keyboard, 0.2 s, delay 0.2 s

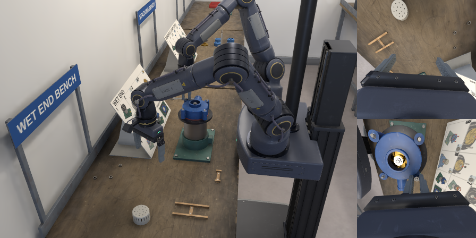R 14 668 1280, -1 100 0, -100 -1 3, 15. L -124 706 944, 0 100 0, -73 0 68, 110. Base. Camera 888, -2 52 85, 100 3 0

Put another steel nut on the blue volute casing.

R> r5 z10 L> a3 f2 w2 q2
